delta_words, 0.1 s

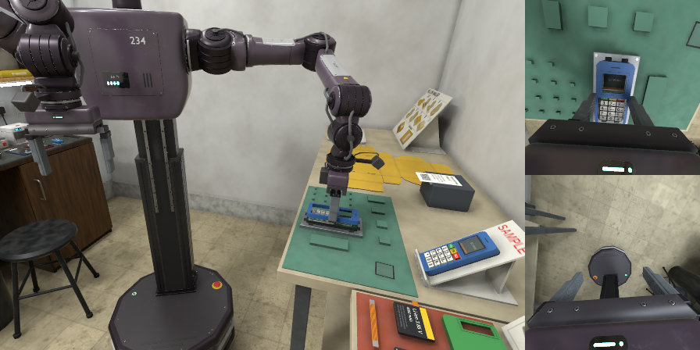R -370 218 525, 0 100 0, -99 0 -16, 110. L 197 377 644, 0 100 0, -28 0 -96, 59. Base. Camera 1276, 1 40 92, 100 -2 0

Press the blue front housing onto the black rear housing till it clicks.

R right 0 tipaway 0 L left 1 down 4 close 9 B500500500
